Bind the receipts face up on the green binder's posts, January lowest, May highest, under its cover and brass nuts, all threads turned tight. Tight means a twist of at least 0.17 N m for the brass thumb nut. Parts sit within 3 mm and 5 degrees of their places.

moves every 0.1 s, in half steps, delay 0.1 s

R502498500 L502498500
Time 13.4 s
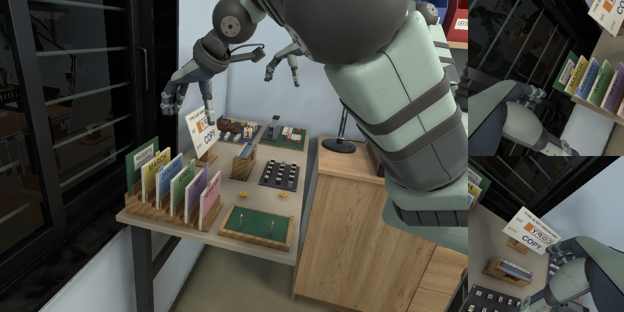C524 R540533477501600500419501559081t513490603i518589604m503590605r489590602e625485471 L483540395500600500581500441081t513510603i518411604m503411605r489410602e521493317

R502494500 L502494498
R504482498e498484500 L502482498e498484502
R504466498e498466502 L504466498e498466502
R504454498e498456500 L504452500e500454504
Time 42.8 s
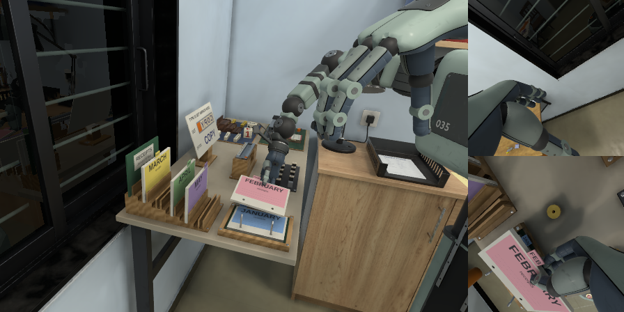C524 R532603440476523406492597525002t513531604i519546605m503546605r490545602e589521511 L533516316500600500599500515081t513510603i518411604m503411605r489410602e615469288

R508504498
R506500498
R502498500500500500500
R502498500i499488495r500499500
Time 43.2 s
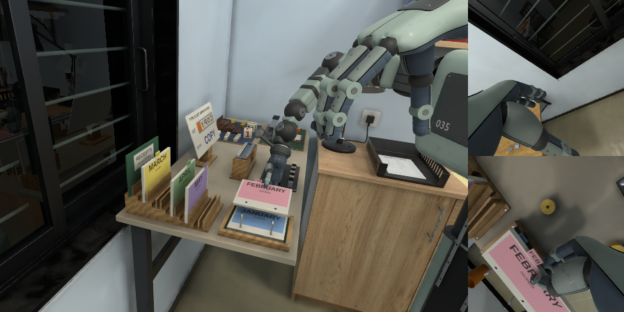C524 R533604440474519405495598521002t513531604i518546606m503546604r489544601e590522511 L533516316500600500599500515081t513510603i518411604m503411605r489410602e615469288

R502498498
R501498490494500502500
R499496482490500503500
R497496474488500503500
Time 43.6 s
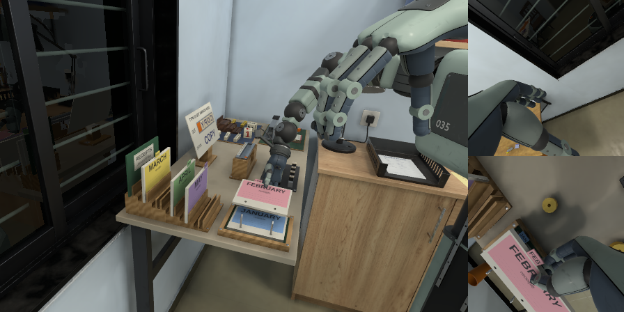C524 R533604439473516405495598518002t513531604i518546606m503546604r489545602e589522511 L533516316500600500599500515081t513510603i518411604m503411605r489410602e615469288

R496498468490500503500
R494500466
R494500468498500502500
R496500470
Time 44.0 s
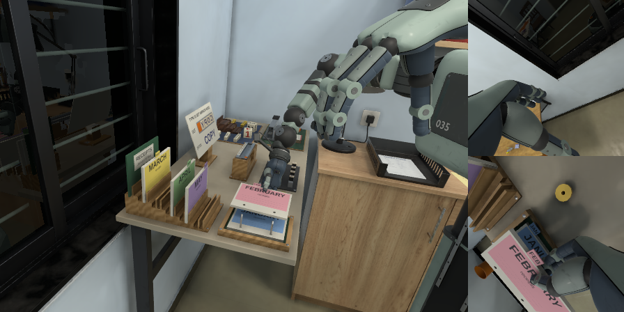C524 R531604432473510404493599512002t513531604i518546606m503546604r489545602e585524509 L533516316500600500599500515081t513510603i518411604m503411605r489410602e615469288

R497500476t500518493r501498499
R499500486
hold
hold
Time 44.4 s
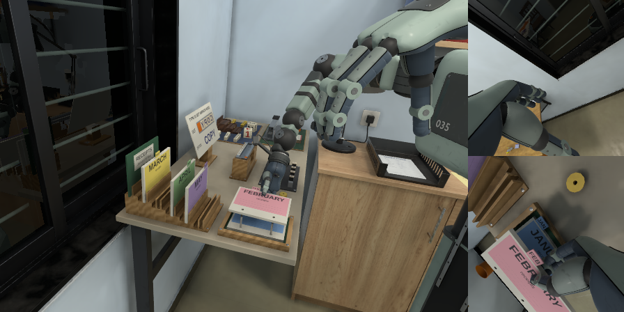C524 R530604428473510404492599512002t513531604i518546606m503546604r490544602e582524507 L533516316500600500599500515081t513510603i518411604m503411605r489410602e615469288

hold
R502500500498500498500
R502502500498500496500
R502504500
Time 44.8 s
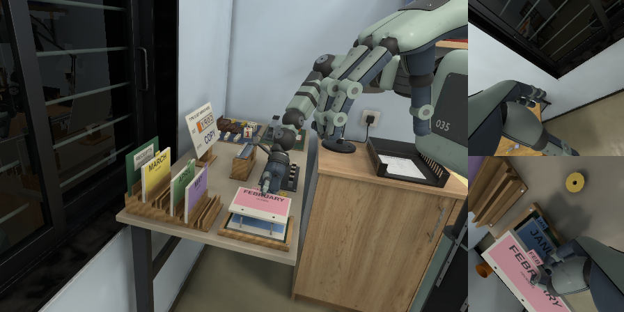C524 R530604428473509404494599511002t513531604i518546606m503546604r490544602e582524507 L533516316500600500599500515081t513510603i518411604m503411605r489410602e615469288

R502506500
R502508500e498508498
R502508498e498510498
R502506500504500500500
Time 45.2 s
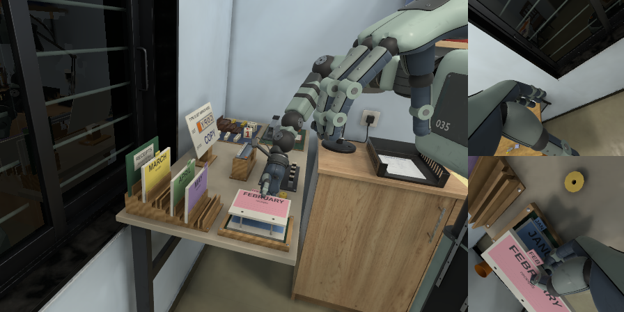C524 R530606428473509404494599511002t513531604i518546606m503546604r490544602e581525506 L533516316500600500599500515081t513510603i518411604m503411605r489410602e615469288

R502502500508500498500
R502502498514500495500
R502502498520500495500
R502502498520500495500
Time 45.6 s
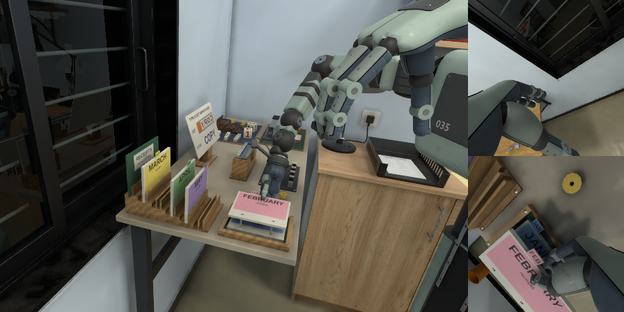C524 R530607428474518405497598519002t513531604i518546606m503546605r490545602e580525506 L533516316500600500599500515081t513510603i518411604m503411605r489410602e615469288

R502500498516500495500
R502500500508500496500
hold
hold
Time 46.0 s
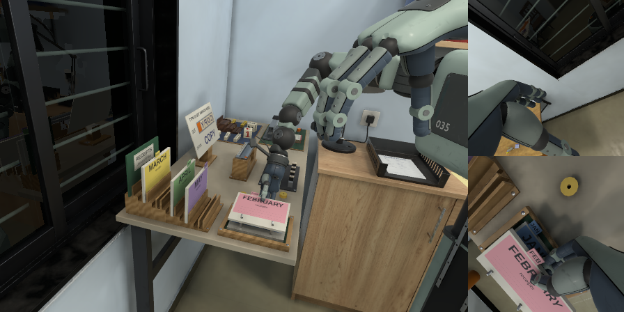C524 R530608428474527407499596528002t513531604i518546606m503546605r490545602e577523504 L533516316500600500599500515081t513510603i518411604m503411605r489410602e615469288

hold
R502500500506500498500t501526488i499483492m501496498
R502502500512500497500t502533482i498479489m501493497r500497498
R502504500516500497500r500496498
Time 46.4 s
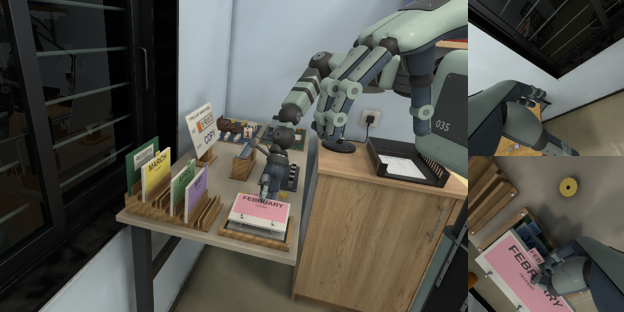C524 R530608428475530408500595531002t513532604i516546606m504546605r490545602e577523504 L533516316500600500599500515081t513510603i518411604m503411605r489410602e615469288

R502506500518500495500i499478489
R502506500518500495500t503532482
R502506500518500495500
R504506500516500495500
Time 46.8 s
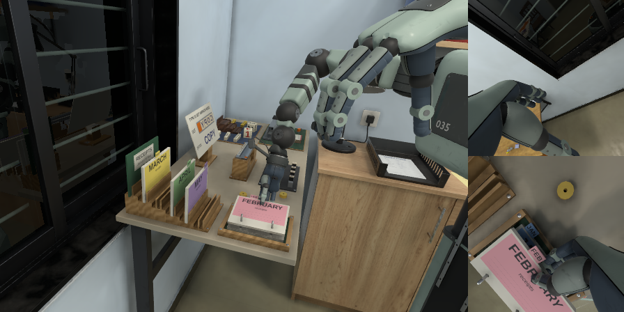C524 R530610428476543413503590543001t513533604i518546606m504546605r489546602e573520500 L533516316500600500599500515081t513510603i518411604m503411605r489410602e615469288

R504504500514500495500t501525488i498482492m500494497r501496498
Rt500509497i499494498m500498499r500499499
Rt500499500i501500500m500500499r500499500
Ri501500500m500501500r500500499
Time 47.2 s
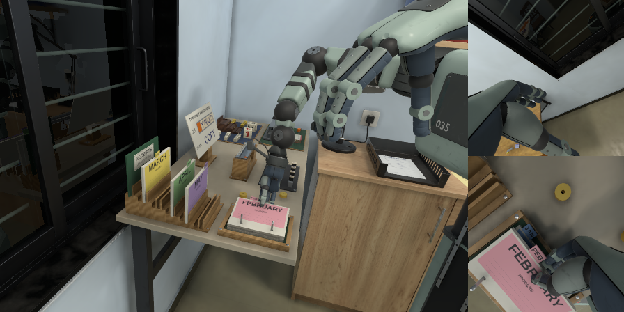C524 R530611428477550416506586550003t513532604i518547606m504547605r489547602e569519497 L533516316500600500599500515081t513510603i518411604m503411605r489410602e615469288

Ri500500499
Rt500500499i500501500m500501500r500501500
Rt500498500i500503500m500503500r500503500
Rt499496500i500506499m500504500r500505500
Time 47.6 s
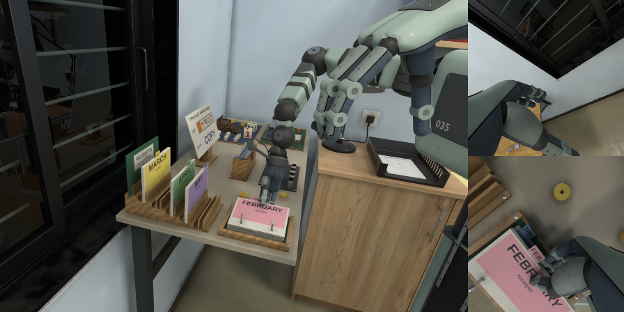C524 R530612428477550416506586550007t514530604i519549606m504549605r489548602e569519497 L533516316500600500599500515081t513510603i518411604m503411605r489410602e615469288

Ri499504499
R500498500t499498500i499501499
Rm499501500
hold
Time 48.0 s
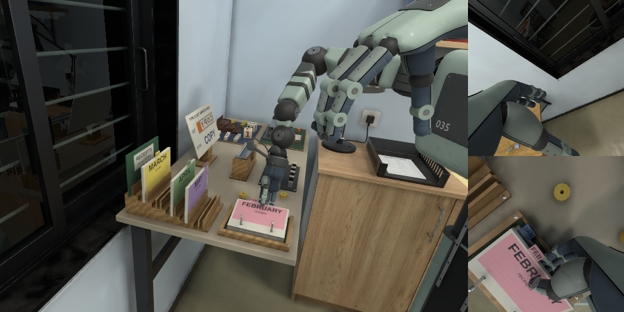C524 R530612428477550416506586550014t513526604i518553605m504552606r489553602e569519497 L533516316500600500599500515081t513510603i518411604m503411605r489410602e615469288

R502498502i500498500
R505498510m500499500
R509498519t500498500i500501500m500501500r500502500
R509498524i500502500m500502500
R507492526504498502500t500498500i500502500
